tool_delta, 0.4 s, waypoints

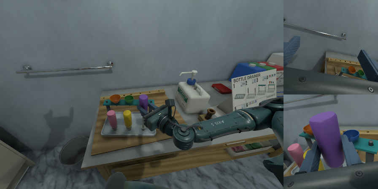R 8 316 345, -59 10 80, 81 -1 59, 38. L -368 -11 134, -10 17 98, 99 -7 11, 110. Base. Head -12 36. Camera 515, 0 59 81, 100 0 0

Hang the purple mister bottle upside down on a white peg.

R465500504500499501497 B500500500
